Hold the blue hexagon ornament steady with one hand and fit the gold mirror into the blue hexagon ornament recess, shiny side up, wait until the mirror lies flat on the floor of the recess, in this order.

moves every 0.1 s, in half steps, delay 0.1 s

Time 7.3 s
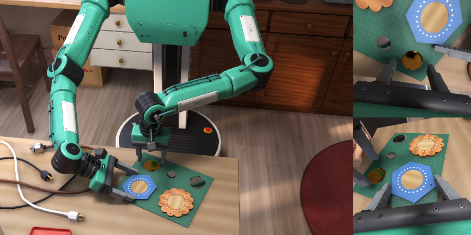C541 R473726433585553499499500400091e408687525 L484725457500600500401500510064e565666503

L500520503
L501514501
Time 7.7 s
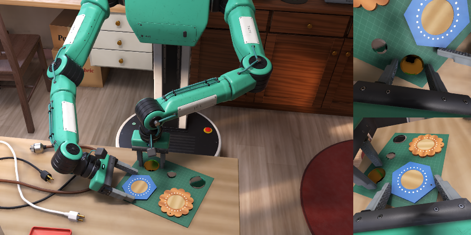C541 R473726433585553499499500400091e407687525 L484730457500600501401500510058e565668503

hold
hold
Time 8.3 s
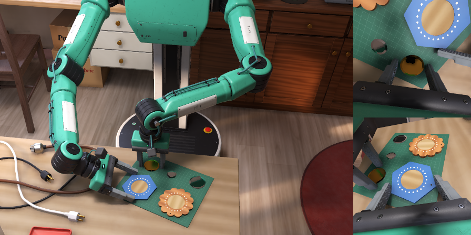C541 R473726433585553499499500400091e408687525 L484730456500600500401500510058e565669503

hold
hold
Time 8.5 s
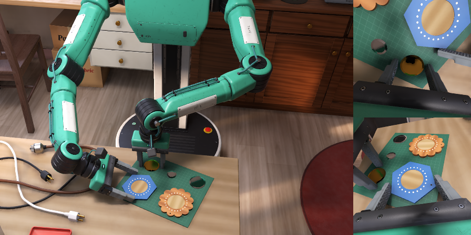C541 R473726433585553499499500400091e408687525 L484730456500600500401500510054e565669503

L500506503
hold
L500502503
L504490499
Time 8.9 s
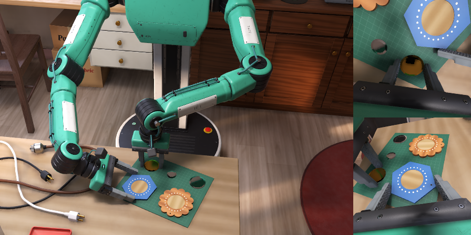C541 R473726433585553499499500400091e408687525 L484730456500600500401500510049e565669503

L507472493
L507456476
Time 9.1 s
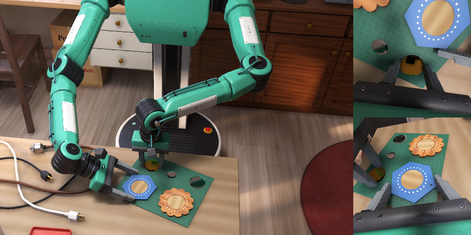C541 R473726433585553499499500400091e408687525 L484729456500600500401500510049e565668503

L503454458
L490466439
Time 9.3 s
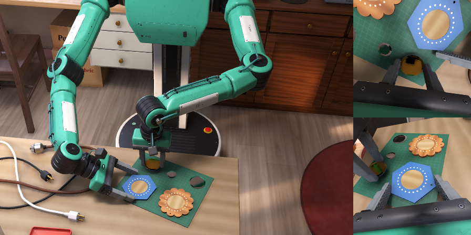C541 R473726433585553499499500400091e407687525 L485724452500600500401500510049e565666503

L477484427
L466504430
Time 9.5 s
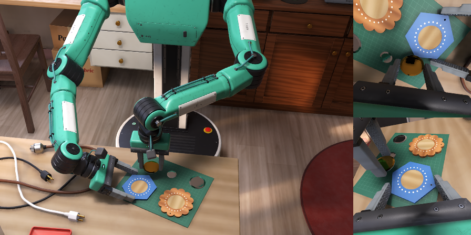C541 R473726433585553499499500400091e407687525 L483721443500600501401500510049e555663502

L463516441
L470518462
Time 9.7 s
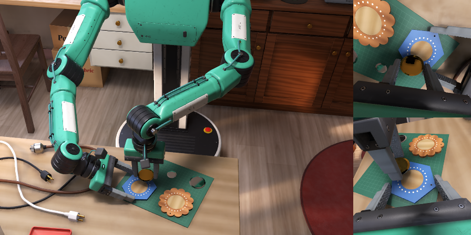C541 R473726433585553499499500400091e407687525 L479722438500600501400500510049e549663502

L479514482
L491508494
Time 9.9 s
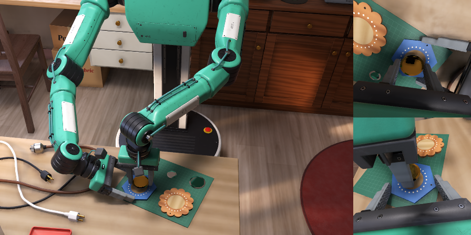C541 R473726433585553499499500400091e407687525 L476724434500600501400500510049e540663504

hold
hold
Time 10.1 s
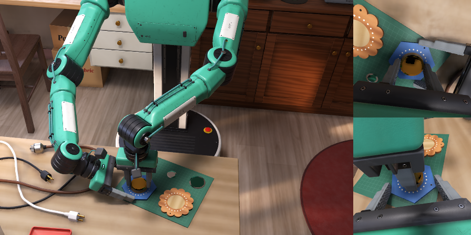C541 R473726433585553499499500400091e407687525 L476725433500600500400500510049e537663504

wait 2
L501498504
hold
L503498506
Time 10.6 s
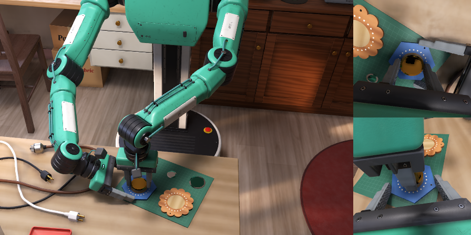C541 R473726433585553499499500400091e407687525 L476725433500600500401500510049e537663504

hold
hold
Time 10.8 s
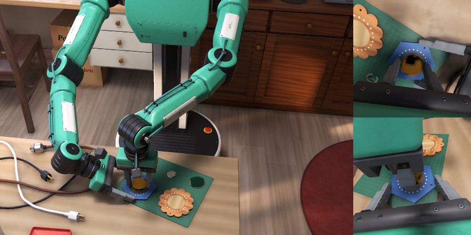C541 R473726433585553499499500400091e407687525 L476725434500600500401500510049e537663504

hold
L500504503
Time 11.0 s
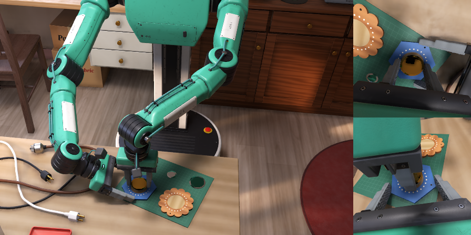C541 R473726433585553499499500400091e407687525 L476725434500600500401500510049e537663504

L499512501
L499514501
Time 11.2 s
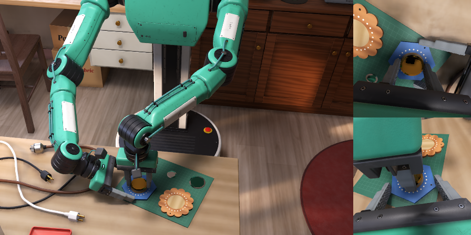C541 R473726433585553499499500400091e407687525 L475726434500600500401500510049e537663504

L500510503
L501506504
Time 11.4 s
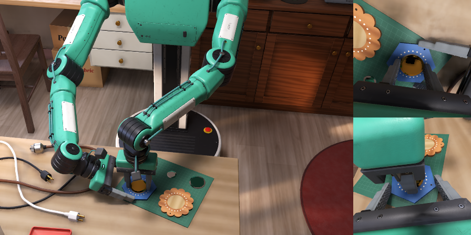C541 R473726433585553499499500400091e407687525 L475728433500600500401500510049e536664505

L501502504499500501510
L501500504500500500505
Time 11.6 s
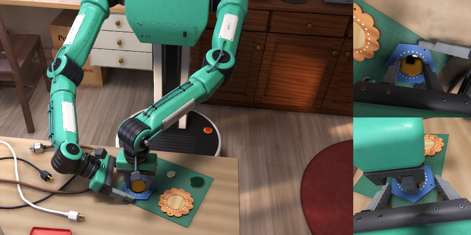C541 R473726433585553499499500400091e407687525 L475728433500600500401500510050e536665505

L504500504500500500500
L507500504
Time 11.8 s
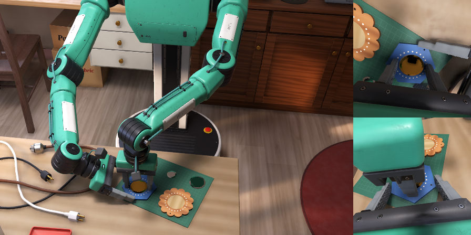C541 R473726433585553499499500400091e407687525 L475728434500600500401500510054e536665505

L511500503
L516500501
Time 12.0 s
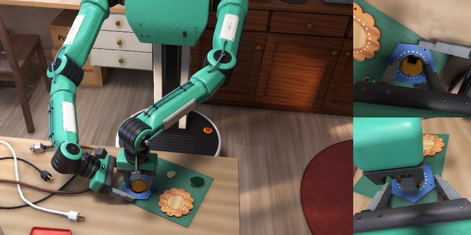C541 R473726433585553499499500400091e408687525 L476728434500600500401500510054e537665504

L516500501e501496499
hold
